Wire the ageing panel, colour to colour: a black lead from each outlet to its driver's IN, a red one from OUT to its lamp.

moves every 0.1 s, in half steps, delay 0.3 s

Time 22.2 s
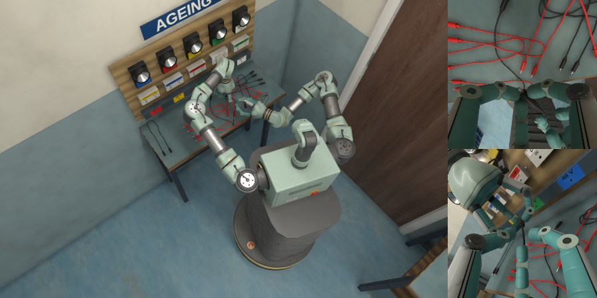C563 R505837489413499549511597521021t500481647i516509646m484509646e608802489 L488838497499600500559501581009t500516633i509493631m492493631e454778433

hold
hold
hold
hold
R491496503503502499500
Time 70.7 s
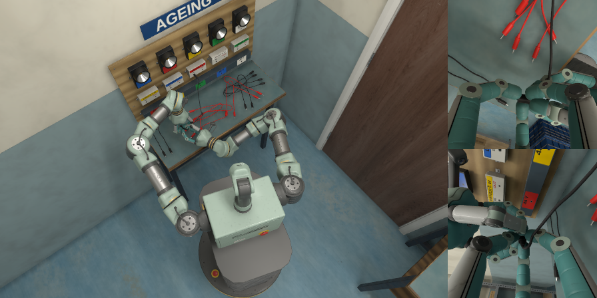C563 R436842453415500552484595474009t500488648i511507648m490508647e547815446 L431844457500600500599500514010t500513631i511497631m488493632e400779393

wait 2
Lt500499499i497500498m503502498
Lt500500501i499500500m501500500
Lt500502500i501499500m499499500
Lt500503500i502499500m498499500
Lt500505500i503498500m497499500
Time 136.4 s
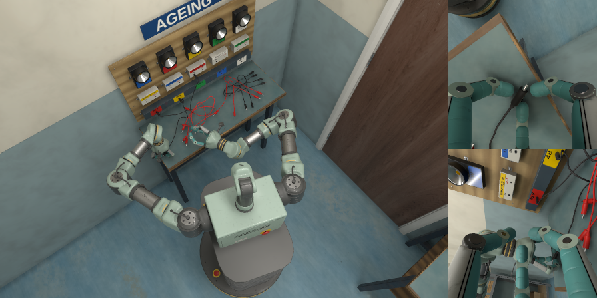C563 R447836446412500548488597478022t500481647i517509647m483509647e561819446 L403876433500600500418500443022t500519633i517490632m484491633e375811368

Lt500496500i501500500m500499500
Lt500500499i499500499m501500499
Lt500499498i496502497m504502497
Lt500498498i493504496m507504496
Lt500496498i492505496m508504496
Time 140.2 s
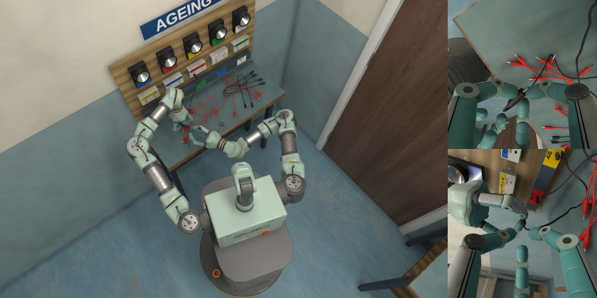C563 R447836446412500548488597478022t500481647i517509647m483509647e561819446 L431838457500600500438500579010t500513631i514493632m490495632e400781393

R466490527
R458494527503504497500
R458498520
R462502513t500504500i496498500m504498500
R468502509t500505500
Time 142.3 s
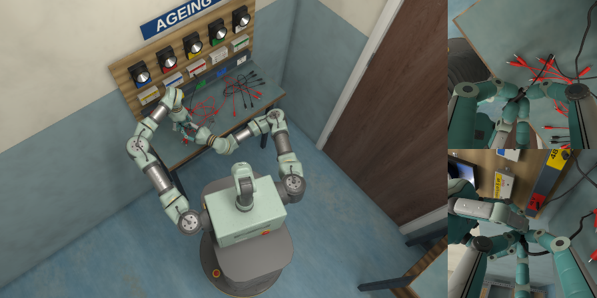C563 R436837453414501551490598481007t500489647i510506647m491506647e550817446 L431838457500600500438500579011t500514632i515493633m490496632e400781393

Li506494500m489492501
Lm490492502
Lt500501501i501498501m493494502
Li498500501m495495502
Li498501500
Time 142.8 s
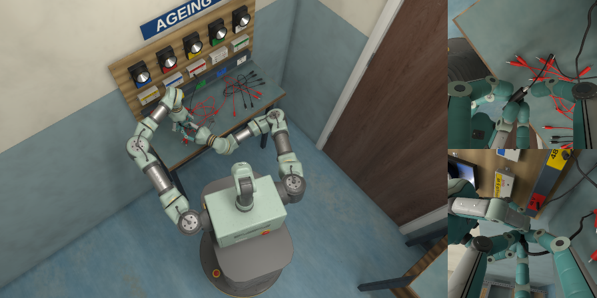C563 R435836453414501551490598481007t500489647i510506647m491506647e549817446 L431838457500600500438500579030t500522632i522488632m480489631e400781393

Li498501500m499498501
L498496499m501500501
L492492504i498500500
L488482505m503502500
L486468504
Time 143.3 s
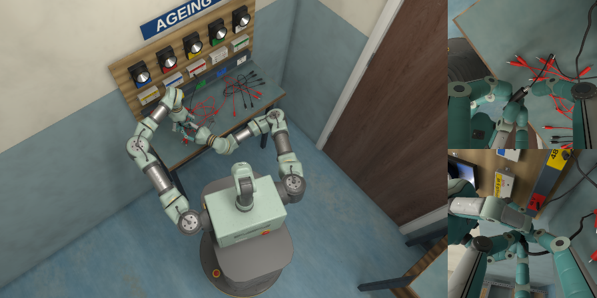C563 R435836453414501551490598481007t500489647i510506647m491506647e549817446 L431838457500600500438500579033t500523633i521489633m476485633e400781393

L489454496500498500500i501500500m503503499
L492442485500496500500i501500500
L482448471500486500500
L457468455500472500500
L430498436500456500500
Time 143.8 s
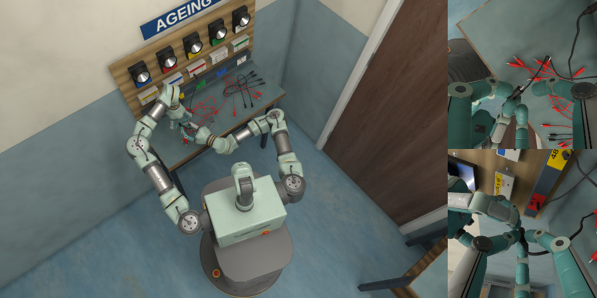C563 R435836453414501551490598481007t500488647i510506647m491506647e549817446 L429833457500600500438500578030t500523633i519489633m479488633e401778393

L411520417500444500500
R494496498501502498500 L405536401500436500500
R485490502503506499500 L408544393500434500500
R467480504506514495500 L412554393500432500500
R443468509509522492500e415482490 L419566399498432499500
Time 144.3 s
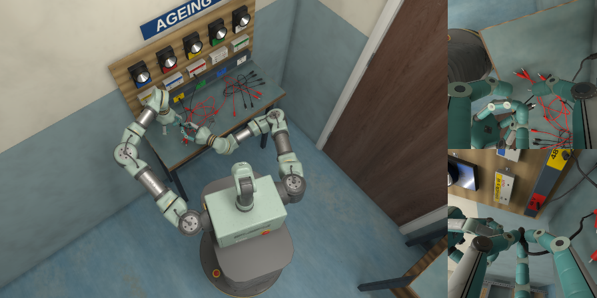C563 R435837453414501551490598481007t500488647i510506647m491506647e549817446 L414831444500600501416499555030t500522633i520488633m480488633e386777379

R419458512512530489500e383478480 L423576405498434499500
R398448518516536488500e356476465 L427582412498436499500
R390446522516540488500e349476453 L438572424500444500500
R392446525516538488500e349480440 L455556442500458500500
R402454530514534490500e372476439 L474532462500474500500
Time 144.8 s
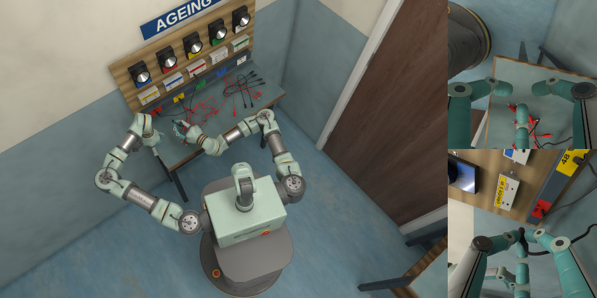C563 R425831455422502562493599488007t500488647i510506647m491506647e537815445 L398843424500600500401500513030t500522633i520488633m480488633e372787361

R417462539511524493500e395478442 L491512482
R435476547506516495500
R451486550503508497500
R468494542
R480496531 L503498499
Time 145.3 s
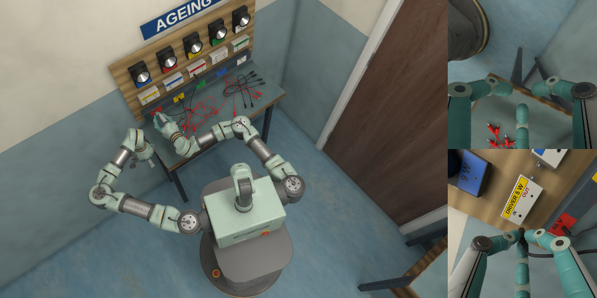C563 R402822464440500580499600500007t500488647i510506647m491506647e505809431 L390853414500600500401500488030t500522633i520488633m480488633e366795348

R488496517
R496496507
hold
hold
hold
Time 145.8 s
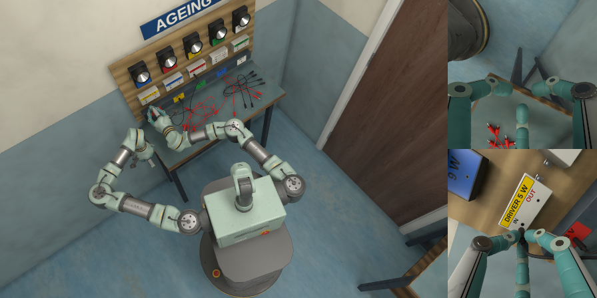C563 R396821470441500581500600500007t500488647i510506647m491506647e500808428 L390853414500600500401500488030t500522633i520488633m480488633e366795348

hold
hold
L504496499
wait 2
Rt500515492i481489488m518489488
Rt500522487i474485480m526485480
Ri473484479m526485479
hold
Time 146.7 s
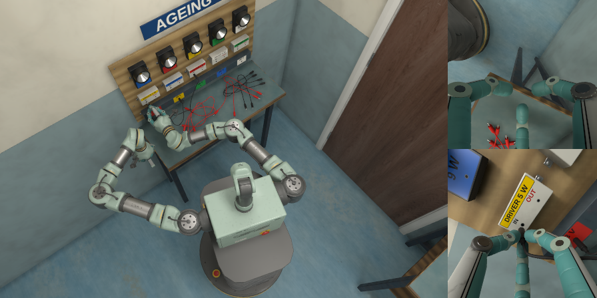C563 R396821470441500581500600500007t500488647i510506647m491506647e500808428 L390853415500600500401500488030t500522633i520488633m480488633e366795348

hold
R499496502491500495500t500522487
R496494507486500491500
R492492512486498491500
R492494512
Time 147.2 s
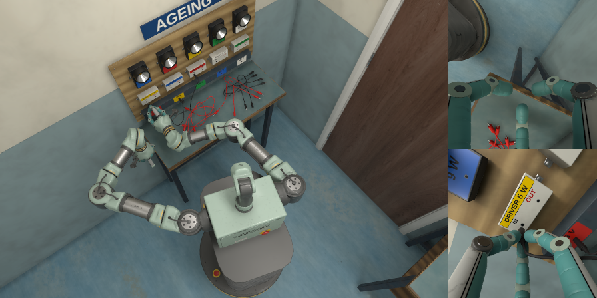C563 R396821471441500581500600500005t500489647i510506647m492506646e500807428 L390853415500600500401500488030t500522633i520488633m480488633e366795348

R492496512497500497500
R494498513
R491500516
R490500520
R488502526
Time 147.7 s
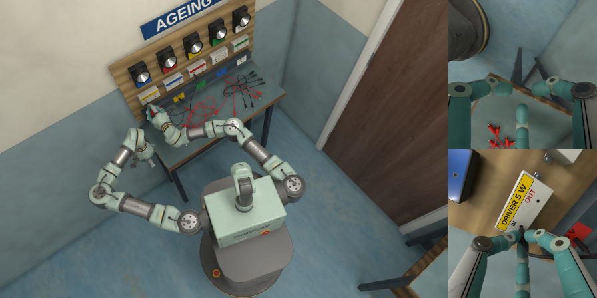C563 R394821473441509580505600493005t500489647i510506647m492506646e498804426 L390853415500600500401500488030t500522633i520488633m480488633e366795348

R487502529
R489502528500500500500
R494502519
R500500508
R505498497
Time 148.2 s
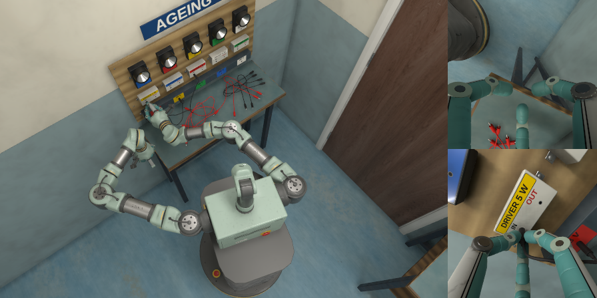C563 R392821475441509580505600493005t500490646i510506646m492506646e496805424 L390853414500600500401500488030t500522633i520488633m480488633e366795348

R506498495
hold
R505496497
hold
hold
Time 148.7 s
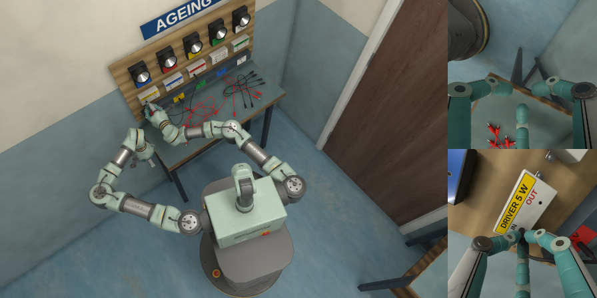C563 R392821475441509580505600493005t500489647i510506646m492506646e497805425 L390854415500600500401500488030t500522633i520488633m480488633e366795348

hold
R503498497
hold
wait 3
R504498495
R504498493
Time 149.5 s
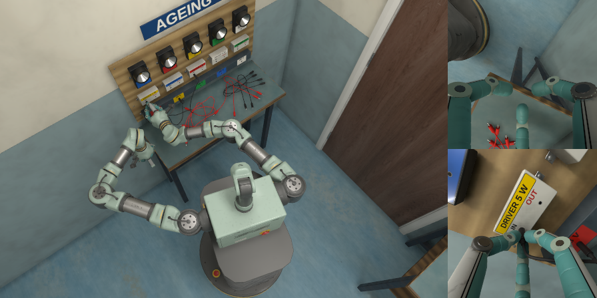C563 R392821475441509580505600493005t500489647i510506647m492505646e497805425 L390853415500600500401500488030t500522633i520488633m480488633e366795348

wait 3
Rt500512494i486492492m514492492
Rt500499500i499500500m501500500
R504498495t500498500i501501500m499501500
Rt500498499i502501499m498501499
Rt500497499i502502499m497502499
Rt500496499i504502499m495502500
hold
Ri502501500
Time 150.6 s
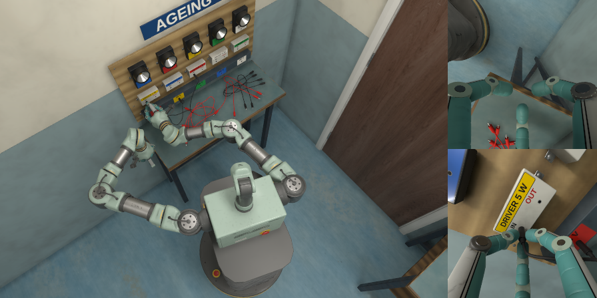C563 R393821475441509580505600493010t500486647i512507647m490506646e497805426 L390853415500600500401500488030t500522633i520488633m480488633e366794348

hold
hold
R506496495m499500500
R509496490
R517496480t500499500i501500500m498501500
R530496465e519498514 Le501502503
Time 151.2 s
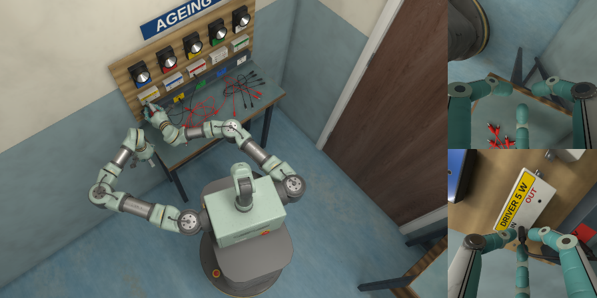C563 R392821475441509580505600493019t500482646i515509646m485508646e497805426 L390853415500600500401500488030t500522633i520488633m480488633e366795348

R543498449
R559498433
R575502434499498502500
R591508445499498504500
R609516467498496508500 L508496502
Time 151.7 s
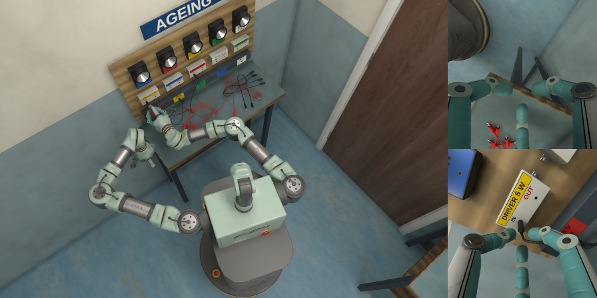C563 R399821467441509580505600493022t500481646i516509647m484509646e503805430 L390853415500600500401500488030t500522633i520488633m480488633e366795348

R624524493497496510500 L518496510
R637532512496494511500e626534552 L538496527
R641534523496494513500e638528548 L565496546
R643536526496494513500 L591496564
R643538526494494513500 L614498578
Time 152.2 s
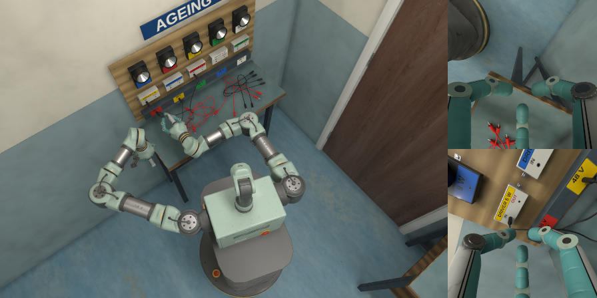C563 R418825460438507578501600492022t500481646i516509647m483509646e517810438 L391853416500600500401500488030t500522633i520488633m480488633e367794349

R643536526494494511500 L626498588
R643534526496494513500e657518507 L631498591
R643536524496494513500e656510497 L633498592
R641536523496494513500 L633496592
R636534522496492511500 L633498592
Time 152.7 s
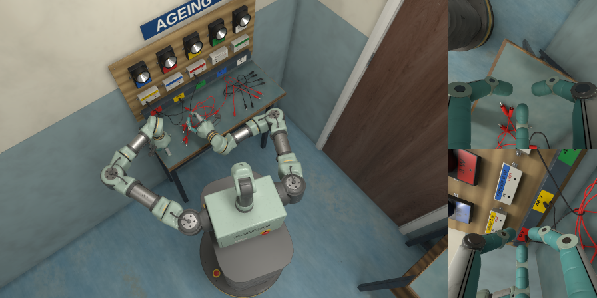C563 R451834466434504575492599487022t500481646i516509647m483509646e555817446 L415853433500600500401500488030t500522633i520488633m480488633e378794373

R624530520497494510500 L631498591
R600524517498494508500 L626498588
R570516511498496506500 L613498580
R542510507499498504500 L591498564
L563498545
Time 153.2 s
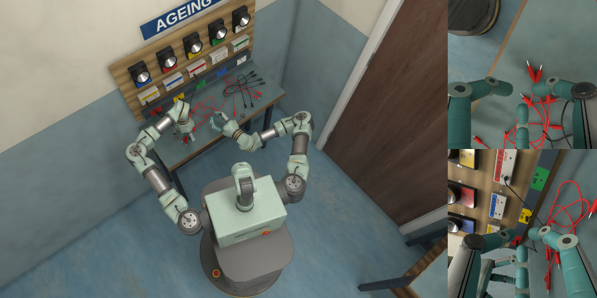C563 R479841471430501572484597484022t500481646i516509647m483509646e586819441 L443853453500600499401500488030t500522633i520488633m480488633e401794396

L538498527
R499496497500500500500
Re495494503
hold
hold
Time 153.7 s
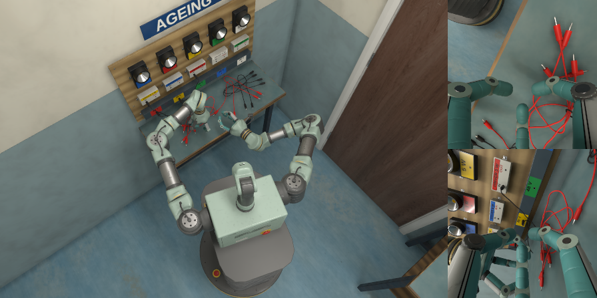C563 R484843472430500571483597483022t500481646i516509647m483509646e591819439 L457853463500600500401500488030t500522633i520488633m480488633e416794405

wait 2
R497498497
R494496498 L497498495
L495498494
R496496499
hold
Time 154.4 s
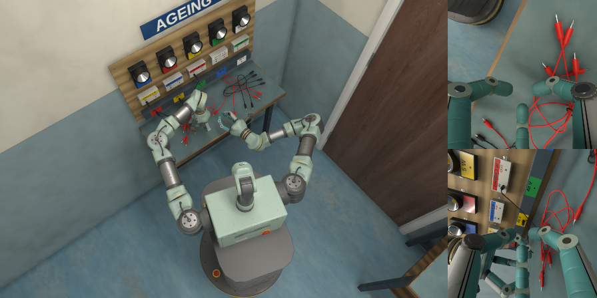C563 R484842472429500571483597483022t500481646i516509647m483509646e591819439 L457853463500600500401500488030t500522633i520488633m480488633e416794405

hold
R499498497
B501496500
B504487500
B509474500
B513462500
B516452500
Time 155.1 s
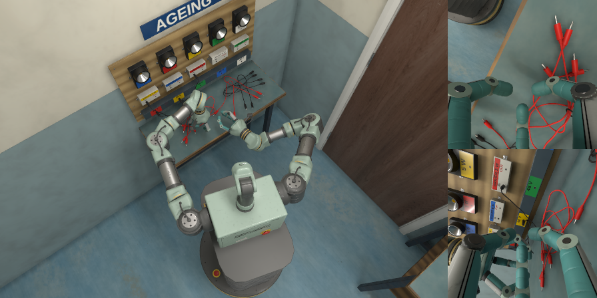C563 R484842473429500571483597483022t500481646i516509647m483509646e592819440 L457853463500600500401500488030t500522633i520488633m480488633e417794406

B518444500
B521438500
B522435500
B522434500
B522435500
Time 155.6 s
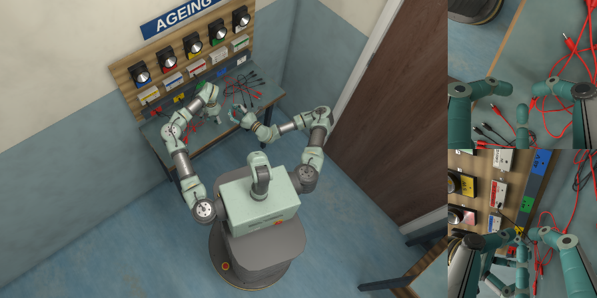C563 R503843487430500571483597483022t500481646i516509647m483509646e613819456 L476854477500600500401500488030t500522633i520488633m480488633e438794421

B521438500
B519443500
B516451500
B513461500
B509472500
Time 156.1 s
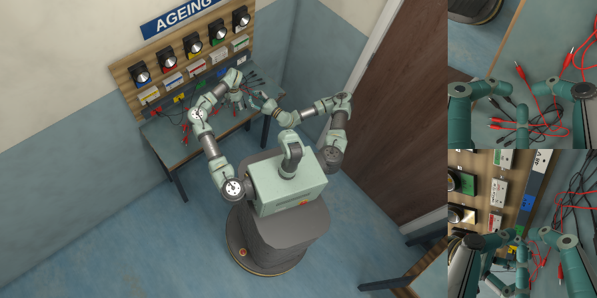C563 R531843507429500571483597483022t500481646i516509647m483509646e640819476 L503854498500600500401500488030t500522633i520488633m480488633e465794441

B505484500
hold
hold
hold
hold
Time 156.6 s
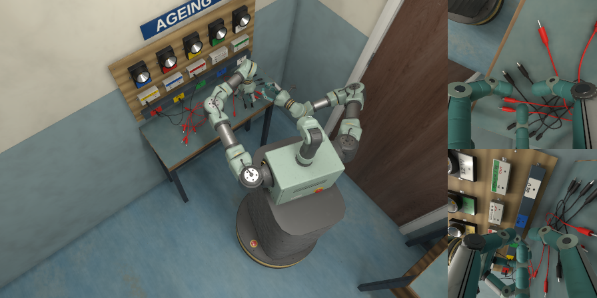C563 R544843517429500571483597483022t500481646i516509647m483509646e650819484 L516854508500600500401500488030t500522633i520488633m480488633e475794449

hold
hold
hold
hold
hold
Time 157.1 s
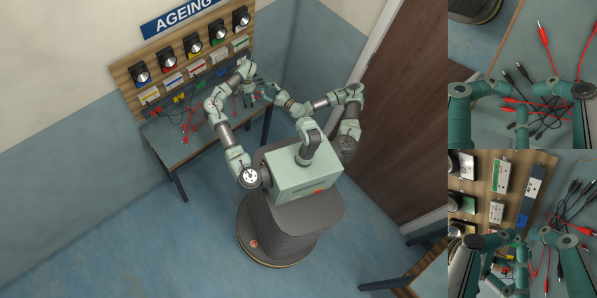C563 R543842517429500571483597483022t500481646i516509647m483509646e650819484 L516853507500600500401500488030t500522633i520488633m480488633e475794449

L499508496
L501524496500498500500
L502548494500494500500
L500564492500492500500
L501574490500492500500
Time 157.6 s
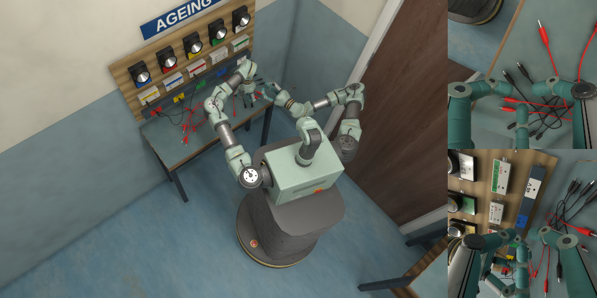C563 R543842517429500571483597483022t500481646i516509647m483509646e650819484 L516854507500600500401500488030t500522633i520488633m480488633e475795449

L501574490500494500500
L500566492
L499552496502496501500
L499536496
L499524497t500496500i496502500m504502500
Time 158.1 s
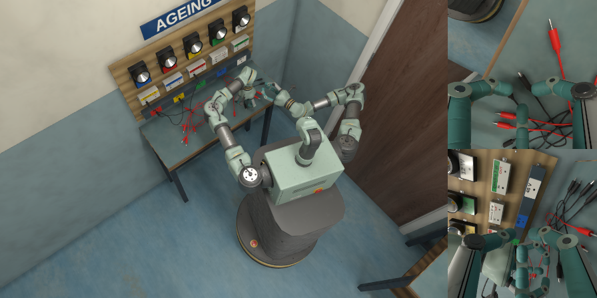C563 R543842517429500571483597483022t500481646i516509647m483509646e650819484 L517869506500600500401500483030t500522633i520488633m480488633e475805449

L499512497i495503500
L499506497t500496500m505502500
L501504498t500496500i495503500m505503500
Li495503500m504503500
Lt500496500m504503500
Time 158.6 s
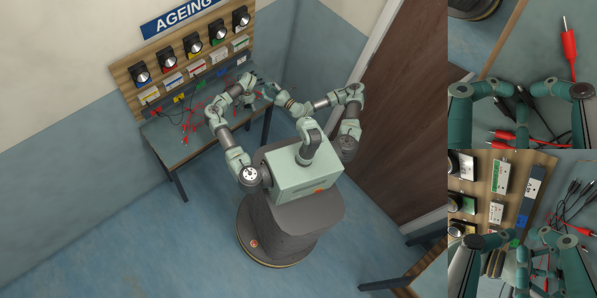C563 R543842517429500571483597483022t500481646i516509647m483509646e650819484 L516876506500600500402500482023t500519633i517490633m483490633e475809449

Lt500501500i496503500m500501500
Lt500500499i499501499m501501499
Lt500498498i496502497m504502497
Lt500495497i494503496m507504496
Lt500494497i494504496m506504496
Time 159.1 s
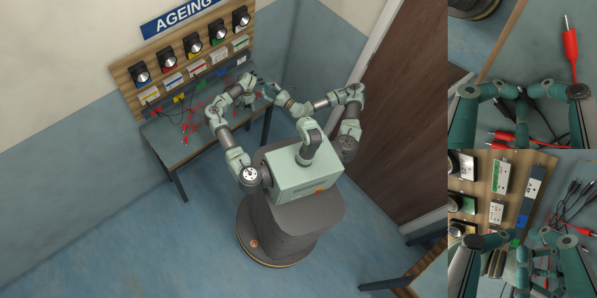C563 R543842517429500571483597483022t500481646i516509647m483509646e650819484 L517876506500600500402500482014t500517633i512493633m487492633e475809449

hold
Li496505497m502503499
L499496496
L499488496
L499476496501504498500i497504497m501503499
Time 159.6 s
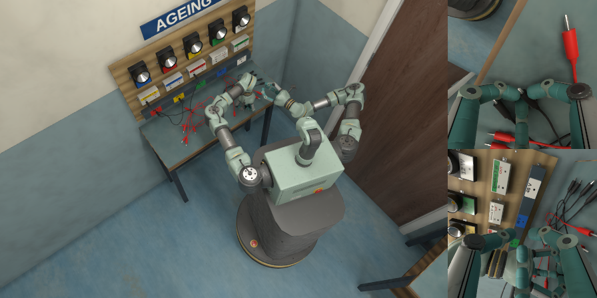C563 R543842517429500571483597483022t500481646i516509647m483509646e650819484 L517876506499600500402500482009t500516632i509494631m491494631e475809449

L497458497501510498500t500496498i498504498m500502500
L493444496500524500500
L488434492500546500500i499504498
L483432488500570500500
L478434485500592500500
L474436483500606500500
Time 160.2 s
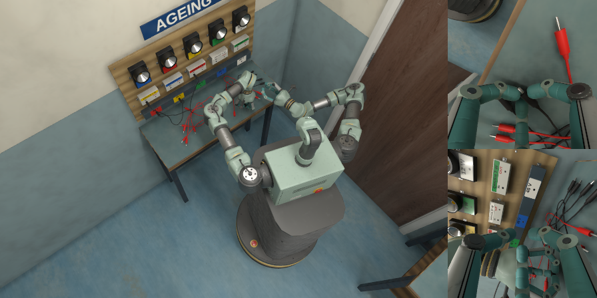C563 R543842517429500571483597483022t500481646i516509647m483509646e650819484 L516870506500600500400500490010t500516632i509494632m490494632e474803449

L470440482500612500500t500494496i498505497m501503498
R495498494 L470440482500616500500i497506497m501504498
R489498488503498497500 L470442482500616500500t500493496m502504498
R476498476508494494500 L469444478500616500500
R457496457516488488500 L467452473500616500500t500494497
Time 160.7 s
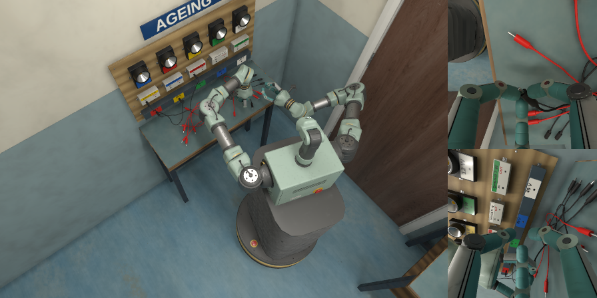C563 R543842517429500571483597483022t500481646i516509647m483509646e650819484 L511856503500600500418500557010t500516632i510494631m490494631e469791445

R438496438522484484500 L462462467500616500500
R420496422527480479500e423496524 L457472463500618500500
R410496413531478476500e413494525 L452480466500614500500
R407496410533478475500e402490524 L450486472500604500500
R409496411532478477500e402490519 L454488479500588500500
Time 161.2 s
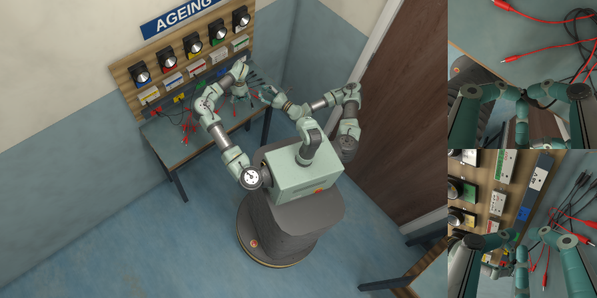C563 R536842509425499566491599491022t500481646i516509647m483509646e642820486 L504846498500600500489500599009t500516632i509494631m490494632e462782439

R417498417530478478500e405486514 L464492489500564500500t500495497i499505498m500503499
R430496430524482482500e419484510 L475492494500542500500i500504499m499503499
R451496449519486487500e439482506
R468496467513492492500
R486498483 L501498498
